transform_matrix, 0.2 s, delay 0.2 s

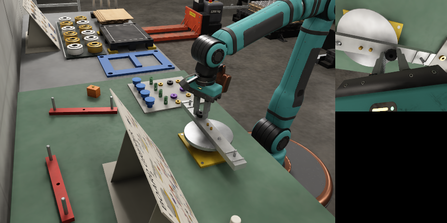R 498 75 92, 0 0 -100, 42 -91 0, 28. Base. Camera 940 796 632, -34 -77 -54, -92 38 4
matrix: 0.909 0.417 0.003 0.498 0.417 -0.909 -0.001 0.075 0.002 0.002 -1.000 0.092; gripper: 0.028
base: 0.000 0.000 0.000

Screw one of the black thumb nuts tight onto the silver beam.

matrix: 0.910 0.415 0.002 0.497 0.415 -0.910 -0.001 0.075 0.001 0.002 -1.000 0.092; gripper: 0.043
base: 0.000 0.000 0.001
